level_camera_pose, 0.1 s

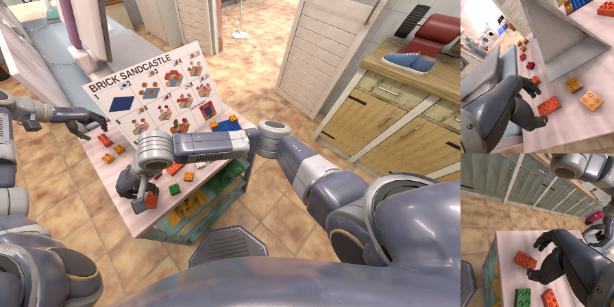R -265 476 155, 0 100 0, -100 0 -6, 48, tips 15 15 124, 24 79 125, 7 79 125, -10 41 66, -21 39 60. L -534 477 402, 0 100 0, -64 0 -77, 48, tips 15 -15 124, 24 -78 125, 6 -78 125, -10 -40 66, -21 -39 60. Base. Camera 1389, 0 84 54, 100 0 0
R434619289500600500400500494048t500500500i500500500m500500500r500500500l500500500 L366619350500600500436500423048t500500500i500500500m500500500r500500500l500500500 B500500500

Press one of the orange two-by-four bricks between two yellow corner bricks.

Rl500500499 Ll499500499
